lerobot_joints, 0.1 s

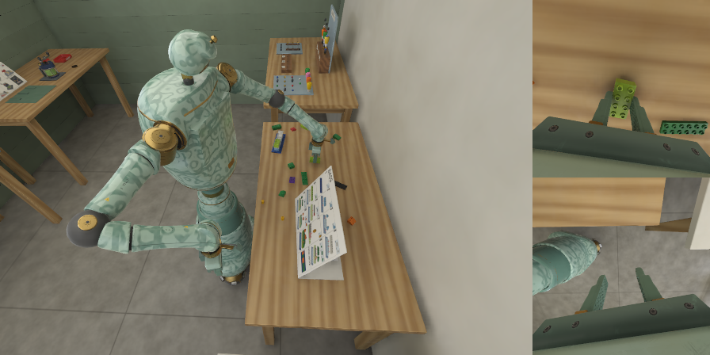R joints 67 93 -92 125 -128 79 164, 283 -432 223, 0 -1 -100, 48 -88 1, 50. L joints 49 39 -71 49 91 -71 35, 482 408 27, 1 -1 -100, 12 -99 1, 31. Torso joints 437. Base. Camera 585 -711 1087, -24 62 -74, 95 32 -3
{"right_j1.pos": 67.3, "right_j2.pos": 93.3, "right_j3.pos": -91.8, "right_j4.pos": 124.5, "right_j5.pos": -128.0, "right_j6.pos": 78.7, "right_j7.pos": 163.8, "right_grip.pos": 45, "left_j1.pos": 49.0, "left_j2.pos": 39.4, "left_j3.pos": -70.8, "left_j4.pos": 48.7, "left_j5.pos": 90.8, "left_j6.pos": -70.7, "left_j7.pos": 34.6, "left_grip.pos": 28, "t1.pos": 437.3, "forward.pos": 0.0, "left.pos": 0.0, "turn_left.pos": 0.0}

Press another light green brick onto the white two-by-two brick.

{"right_j1.pos": 67.3, "right_j2.pos": 93.4, "right_j3.pos": -91.8, "right_j4.pos": 124.6, "right_j5.pos": -128.0, "right_j6.pos": 78.7, "right_j7.pos": 163.9, "right_grip.pos": 45, "left_j1.pos": 49.0, "left_j2.pos": 46.1, "left_j3.pos": -70.8, "left_j4.pos": 59.8, "left_j5.pos": 91.4, "left_j6.pos": -74.0, "left_j7.pos": 45.3, "left_grip.pos": 1, "t1.pos": 437.4, "forward.pos": 0.0, "left.pos": 0.0, "turn_left.pos": 0.0}
